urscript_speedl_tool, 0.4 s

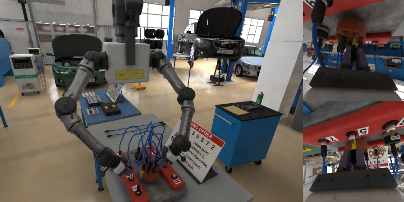R -104 695 689, 60 77 24, -38 0 93, 17. L 75 665 730, -64 77 0, 0 0 -100, 16. Base. Camera 849, 1 37 93, 100 -4 0

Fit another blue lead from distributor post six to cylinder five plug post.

speedl(in_tool([0.000, 0.000, 0.007, 0.00, 0.00, 0.00]), a=5) # right
rq_move(255) # right
speedl(in_tool([-0.003, -0.001, 0.006, 0.00, 0.00, 0.00]), a=5) # left
rq_move(254) # left
set_base([0.000, 0.000, 0.000])
